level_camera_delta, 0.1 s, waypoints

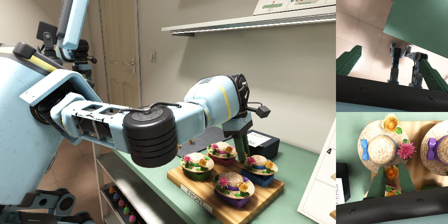R 230 308 537, 23 96 -16, -63 2 -78, 24. L -453 202 1072, 0 100 0, 73 0 -69, 110. Base. Camera 407, 0 31 95, 100 0 0

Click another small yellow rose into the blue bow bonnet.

R499503500500500500477 L500500500 B500500500
